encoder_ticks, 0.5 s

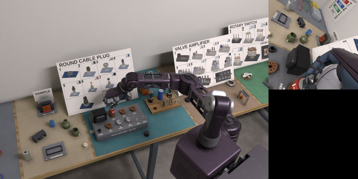R joints 84 23 -87 78 78 -52 9, 600 21 133, 3 0 -100, 67 74 2, 21, tips 13 22 104, 19 53 105, 6 57 105, -8 36 47, -18 35 43. Torso joints 683. Base. Camera -213 533 1162, 56 -45 -69, -60 -80 4
3006,2307,1060,2932,2934,1456,2149,21,13,22,104,19,53,105,6,57,105,-8,36,47,-18,35,43,683,0,0,2048

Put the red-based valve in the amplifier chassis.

2997,2304,1046,2925,2930,1476,2147,5,14,42,98,18,47,103,5,44,100,-8,36,47,-18,35,43,683,0,0,2048
